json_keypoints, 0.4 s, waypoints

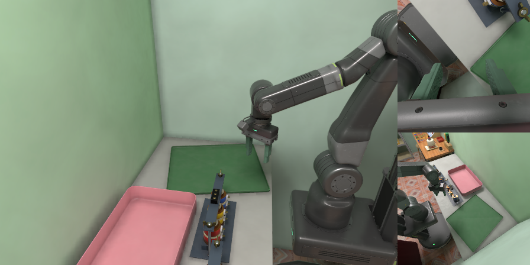R 312 -28 255, 0 0 -100, 85 -52 0, 60. Base. Camera 313 818 795, 21 -86 -48, -97 -22 -3
{"arm": {"points": [311.6, -28.4, 374.7, 277.6, -7.5, 254.7, 345.7, -49.4, 254.7]}, "base": [0.0, 0.0, 0.000]}

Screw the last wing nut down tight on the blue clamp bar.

{"done": true}
